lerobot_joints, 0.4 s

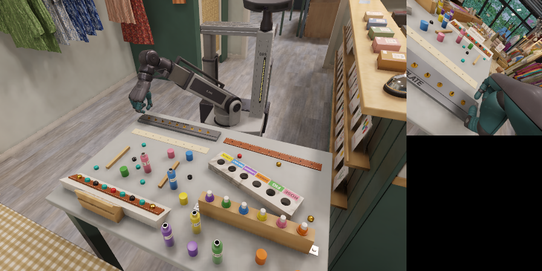R joints 37 130 78 19 -97 -24, 501 -251 40, 0 1 -100, 100 -9 0, 3, tips 17 32 104, 18 64 105, 6 36 86, -8 32 78, -18 32 70. Torso joints 240. Base. Camera 1221 309 581, -73 -29 -62, -34 94 -5
{"j1.pos": 37.0, "j2.pos": 130.3, "j3.pos": 77.9, "j4.pos": 18.7, "j5.pos": -97.4, "j6.pos": -23.6, "grip.pos": 3, "thumb_x.pos": 17.3, "thumb_y.pos": 32.0, "thumb_z.pos": 104.4, "index_x.pos": 18.0, "index_y.pos": 63.6, "index_z.pos": 105.0, "middle_x.pos": 6.2, "middle_y.pos": 36.1, "middle_z.pos": 86.2, "ring_x.pos": -8.4, "ring_y.pos": 31.6, "ring_z.pos": 78.1, "little_x.pos": -17.8, "little_y.pos": 31.9, "little_z.pos": 69.8, "t1.pos": 239.7, "forward.pos": 0.0, "left.pos": 0.0, "turn_left.pos": 0.0}

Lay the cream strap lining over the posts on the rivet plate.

{"j1.pos": 33.8, "j2.pos": 129.9, "j3.pos": 81.1, "j4.pos": 16.9, "j5.pos": -96.2, "j6.pos": -21.3, "grip.pos": 12, "thumb_x.pos": 17.3, "thumb_y.pos": 25.4, "thumb_z.pos": 103.9, "index_x.pos": 17.0, "index_y.pos": 70.2, "index_z.pos": 105.0, "middle_x.pos": 5.8, "middle_y.pos": 35.9, "middle_z.pos": 85.6, "ring_x.pos": -8.3, "ring_y.pos": 31.4, "ring_z.pos": 77.6, "little_x.pos": -17.8, "little_y.pos": 31.8, "little_z.pos": 69.5, "t1.pos": 239.7, "forward.pos": 0.0, "left.pos": 0.1, "turn_left.pos": 0.0}
